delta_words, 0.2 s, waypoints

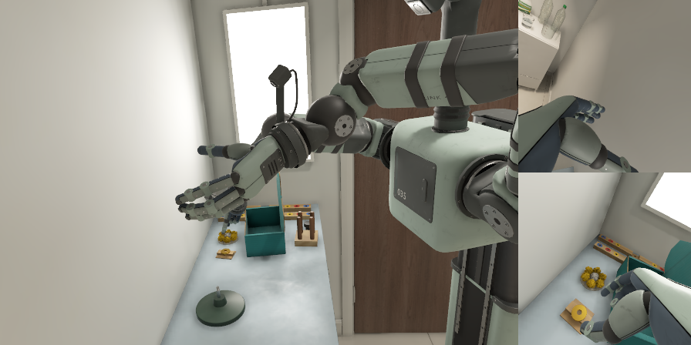R -161 597 1136, -40 91 1, 19 8 98, 28, tips 13 11 104, 12 67 105, 5 37 63, -8 34 55. L -99 166 470, -97 11 23, 17 -39 91, 81, tips 13 10 103, 18 -89 104, 3 -89 105, -11 -90 102. Base. Camera 720, -3 34 94, 100 8 0

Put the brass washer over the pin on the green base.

R left 7 down 41 away 18 tipaway 4 cw 4 tipright 4 open 1t500500500i501500500m500500500r500500501 L right 0 B500500500
